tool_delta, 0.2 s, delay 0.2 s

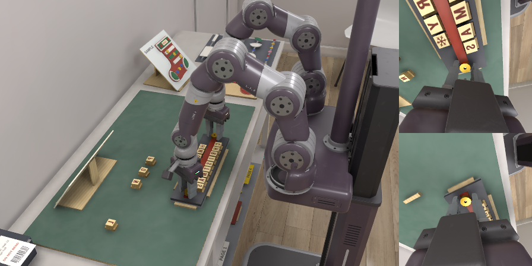R 33 938 1245, -1 100 1, 83 1 -55, 31. L -60 938 955, 0 100 1, 69 0 -72, 31. Base. Camera 991, -1 60 80, 100 2 0

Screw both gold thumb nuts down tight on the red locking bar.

R500500500500500403500 L500500500500500403500 B500500500
